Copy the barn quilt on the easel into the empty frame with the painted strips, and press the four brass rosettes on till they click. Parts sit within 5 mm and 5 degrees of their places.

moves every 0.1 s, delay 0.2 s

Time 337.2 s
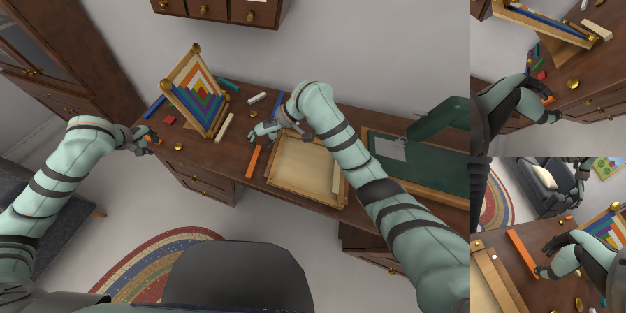C559 R518607326500600500400500505029t512518604i520560605m505560605e583593277 L427607325500600500495500400034t513484604i518438605m504437605e378591247 E503546

B530550469
B532552467
B534554466
B535556465
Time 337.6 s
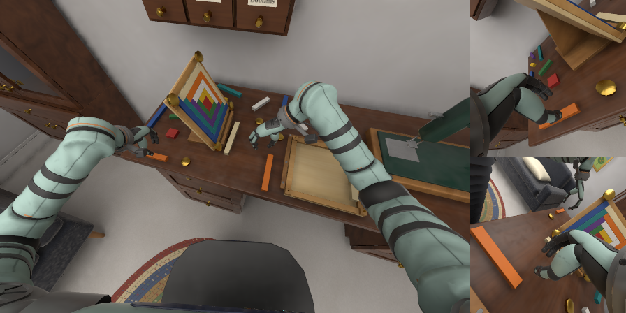C559 R520606325500600500400500505029t512518604i520560605m505560605e584594276 L428607324500600500494500400034t513484604i518438605m504437605e378591249 E503546

B535556465
B533554466
B531551468
B529547471
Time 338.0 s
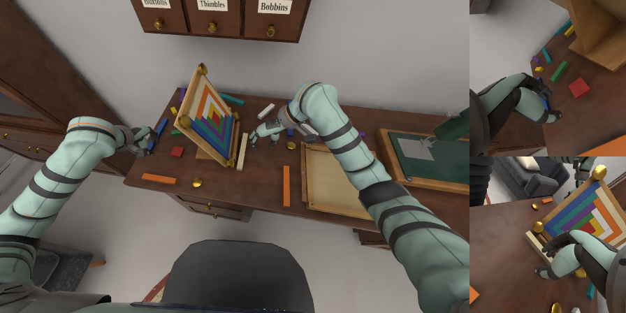C559 R520607324500600500400500505029t512518604i520560605m505560605e587594274 L429607324500600500494500400034t513484604i518438605m504437605e381591244 E503546

B526542474
B522536477
B517528482
B512521487
